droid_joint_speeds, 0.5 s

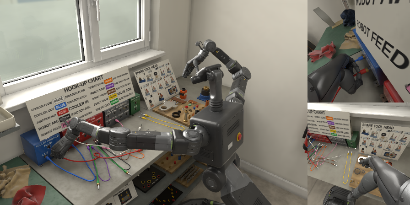R joints 143 72 -88 101 -58 95 -121, 393 -281 333, -27 55 -79, 94 -3 -34, 96, tips 15 -12 123, 21 106 124, 4 106 125, -13 107 122, -28 104 102. L joints 106 45 -111 47 -115 72 -74, 670 561 28, 26 1 -97, 1 -100 0, 0, tips 17 -38 107, 19 -53 109, 7 -45 62, -10 -44 56, -22 -42 51. Torso joints 168. Base. Camera -434 1108 974, 56 -68 -47, -77 -64 2

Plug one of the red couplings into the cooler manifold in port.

[0.00, 0.00, 0.00, 0.00, 0.00, 0.00, 0.00, 0.00, 0.000, 0.000, 0.000, 0.000, 0.000, 0.000, 0.000, 0.000, 0.000, 0.000, 0.000, 0.000, 0.000, 0.000, 0.000, 0.00, -0.02, 0.00, -0.03, 0.00, 0.04, 0.05, 1.00, 0.000, 0.000, 0.000, 0.000, 0.000, 0.000, 0.000, 0.000, 0.000, 0.000, 0.000, 0.000, 0.000, 0.000, 0.000, 0.000, 0.001, 0.000, -0.005]
